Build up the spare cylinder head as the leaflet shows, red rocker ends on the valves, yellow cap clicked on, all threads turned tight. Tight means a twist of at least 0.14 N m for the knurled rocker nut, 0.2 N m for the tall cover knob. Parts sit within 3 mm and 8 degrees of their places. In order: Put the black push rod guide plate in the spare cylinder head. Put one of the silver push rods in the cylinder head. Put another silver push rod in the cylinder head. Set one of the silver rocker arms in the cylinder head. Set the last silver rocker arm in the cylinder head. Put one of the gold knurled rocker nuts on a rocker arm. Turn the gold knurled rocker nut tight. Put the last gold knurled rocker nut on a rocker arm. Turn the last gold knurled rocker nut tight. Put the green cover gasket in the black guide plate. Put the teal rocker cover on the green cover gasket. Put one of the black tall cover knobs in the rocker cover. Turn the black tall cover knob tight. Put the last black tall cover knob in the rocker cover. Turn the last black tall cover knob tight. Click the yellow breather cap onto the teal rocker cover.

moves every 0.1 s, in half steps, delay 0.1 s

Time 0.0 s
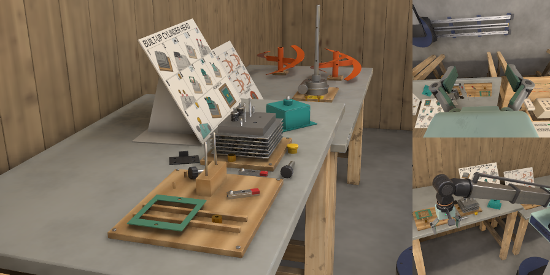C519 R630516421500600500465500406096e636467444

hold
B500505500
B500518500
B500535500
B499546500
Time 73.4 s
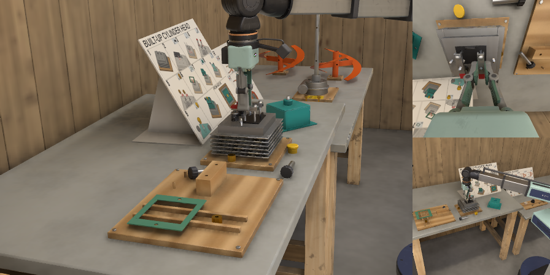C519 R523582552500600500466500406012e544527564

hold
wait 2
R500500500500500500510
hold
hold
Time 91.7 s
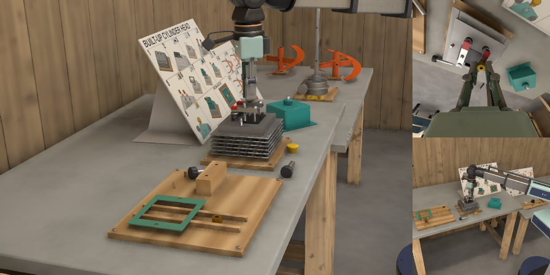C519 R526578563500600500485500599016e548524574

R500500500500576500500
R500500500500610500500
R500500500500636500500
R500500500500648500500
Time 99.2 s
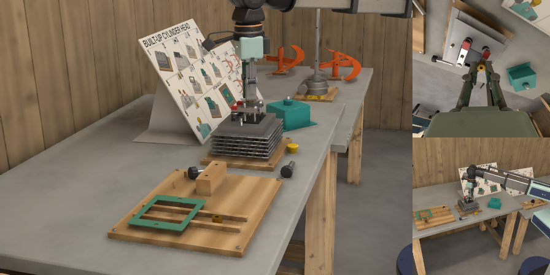C519 R526578563500600500485500599016e548524574

R500500500500576500500
R500500500500610500500
R500500500500636500500
R500500500500648500500
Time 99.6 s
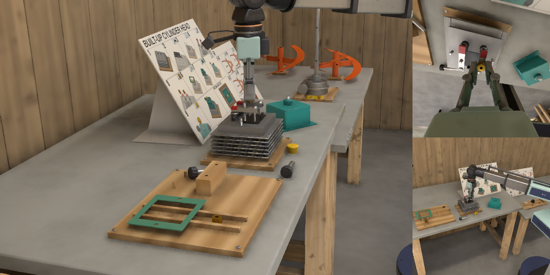C519 R526578563500600500526500597016e548524574

R500500500500652500500
R500500500500654500500
R500500500500654500500
R500500500500656500500
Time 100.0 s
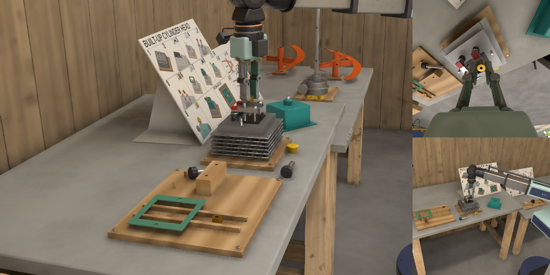C519 R526578563500600500582500557016e548524574

R500500500500656500500
R500500500500656500500
R500500500500656500500
R500500500500656500500
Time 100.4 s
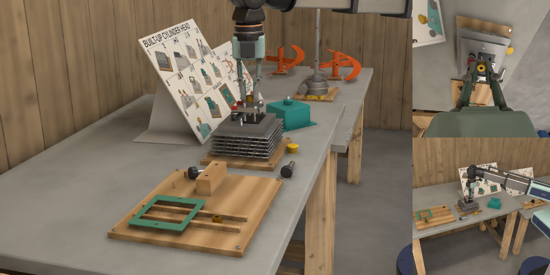C519 R526578563500600500594500467016e548524574

R500500500500654500500
R500500500500654500500
R500500500500654500500
R500500500500656500500
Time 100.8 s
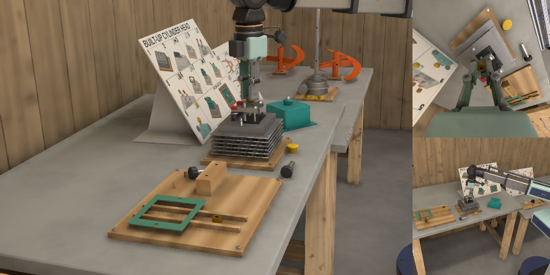C519 R526579563500600500539500408016e548524574

R500500500500656500500
R500500500500656500500
R500500500500656500500
R500500500500656500500
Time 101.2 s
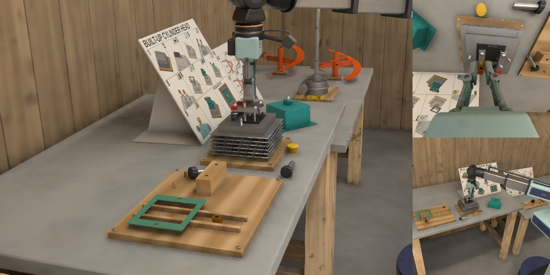C519 R526579563500600500458500409016e548524574

R500498500500656500500
R500498500500654500500
R500498500500654500500
R500498500500656500500
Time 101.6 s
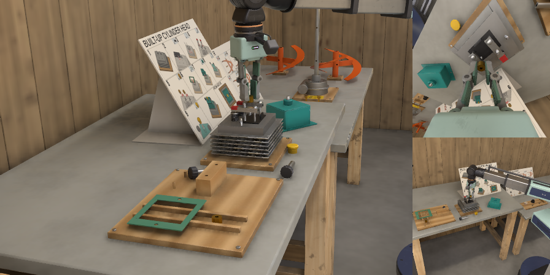C519 R526579563500600500405500470016e548524574

R500498500500656500500
R500498502500652500500
R500498502500632500500
R500498500500606500510
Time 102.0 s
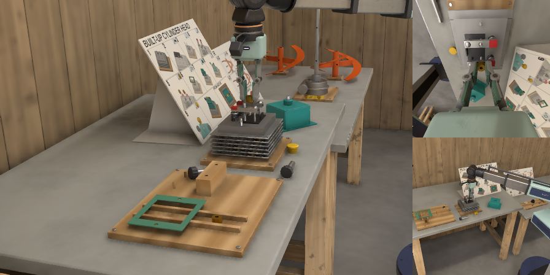C519 R526579563500600500409500541016e548524574

R500498500500568500509
hold
R500498500500516500500
R500500500500504500500
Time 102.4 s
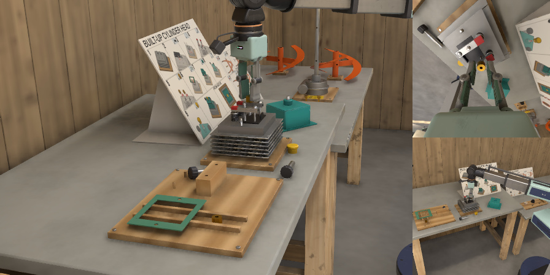C519 R526578563500600500437500578025e548524574

R500502500500486500500
R500502500500462500500
R500502500500424500500
R500502500500390500500
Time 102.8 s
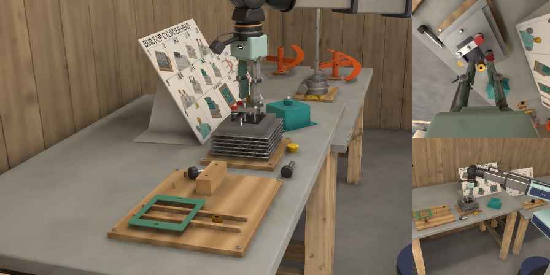C519 R526579563500600500430500572025e548524574

R500500500500364500500
R500500500500352500500
R500500500500348500500
R500500500500346500500
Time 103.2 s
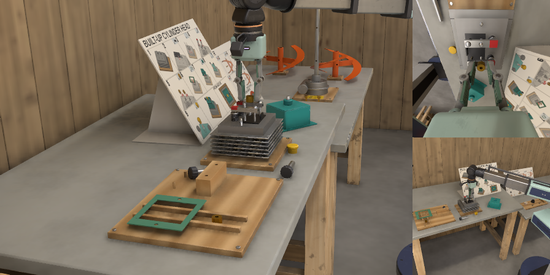C519 R526579563500600500400500509025e548524574

R500500500500344500500
R500500500500344500500
R500500500500344500500
R500500500500346500500
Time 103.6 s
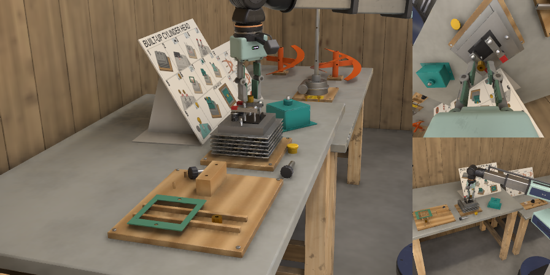C519 R526579563500600500426500433025e548524574

R500500500500346500500
R500500500500346500500
R500500500500344500500
R500500500500344500500
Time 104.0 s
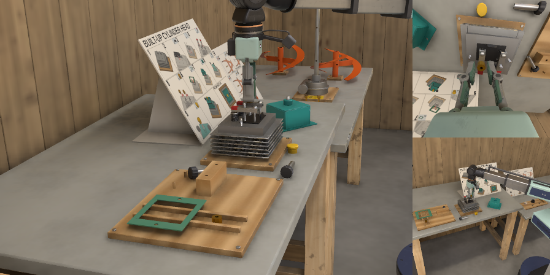C519 R526579563500600500500500400025e548524574

R500500500500344500500
R500500500500344500500
R500500500500344500500
R500500500500346500500
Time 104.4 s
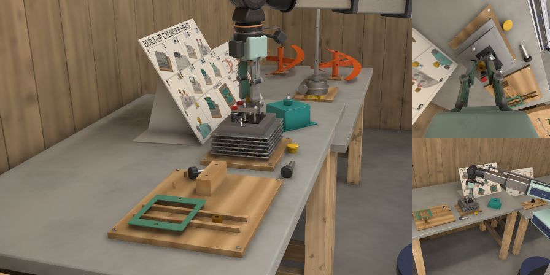C519 R526579563500600500574500433025e548524574

R500500500500346500500
R500500500500346500500
R500500500500344500500
R500500500500344500500
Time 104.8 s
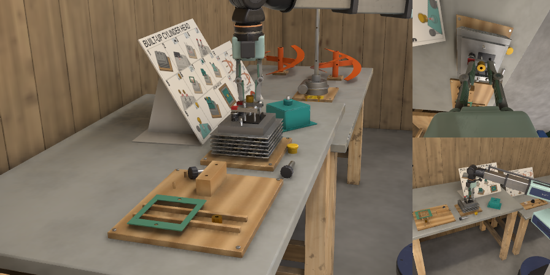C519 R526579563500600500600500499025e548524574

R500500500500344500500
R500500500500344500500
R500500500500346500500
R500500500500350500500
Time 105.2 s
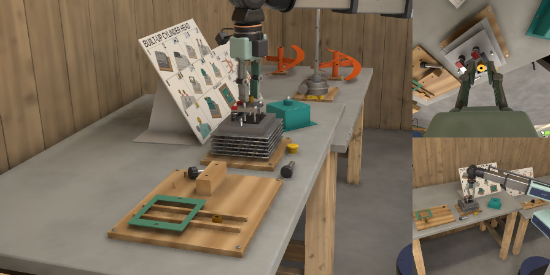C519 R526579563501600500560500580025e548524574

R500500500500368500500
R500500500500394500500
R500500500500430500500
hold
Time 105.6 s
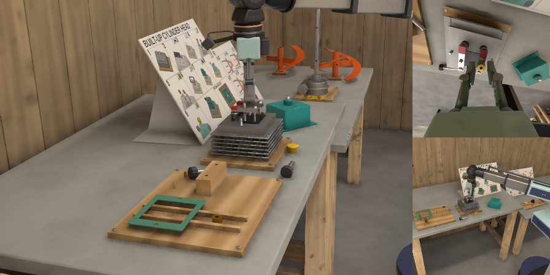C519 R526579563500600500495500600025e548524574

hold
R500500500500496500475
hold
hold
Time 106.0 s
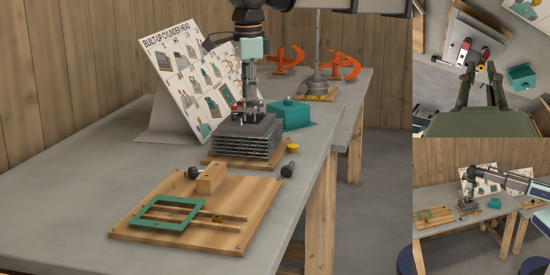C519 R526579563500600500484500599025e548524574

hold
hold
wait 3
R500500500500516500500
R500500500500538500500
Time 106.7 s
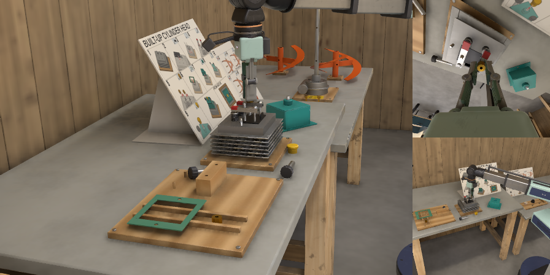C519 R526579563500600500485500599017e548524574

R500500500500576500500
R500500500500610500500
R500500500500636502500
R500500500500648502500
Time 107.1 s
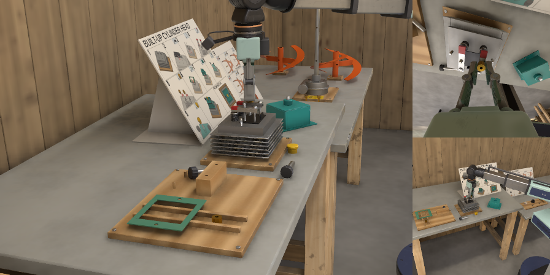C519 R526579563501600500526500597017e548524574

R500500500500652500500
R500500500500654500500
R500500500500654500500
R500500500500656500500
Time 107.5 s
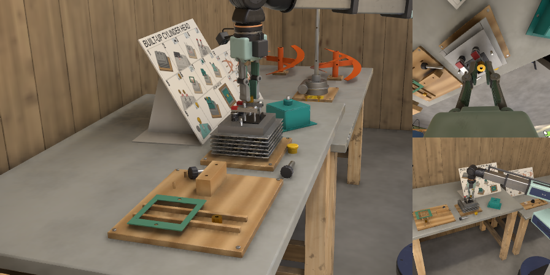C519 R526579563500600500588500548017e548524574

R500500500500656500500
R500500500500656500500
R500500500500656500500
R500500500500654500500
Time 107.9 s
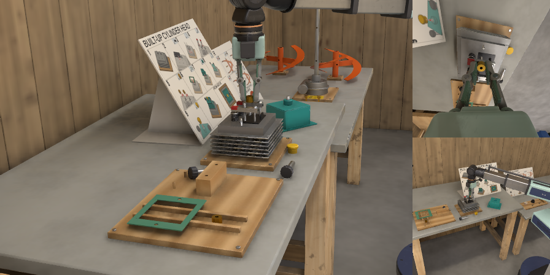C519 R526579563500600500594500467017e548524574

R500500500500654500500
R500500500500656500500
R500500500500656500500
R500500500500656500500
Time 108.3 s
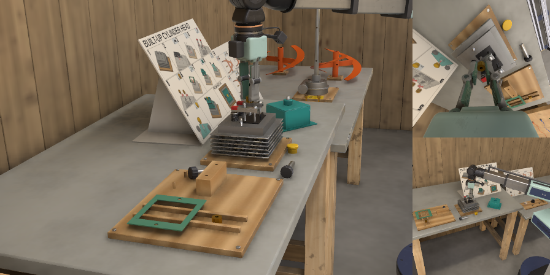C519 R526579563500600500539500408017e548524574

R500500500500656500500
R500500500500656500500
R500500500500654500500
R500500500500654500500
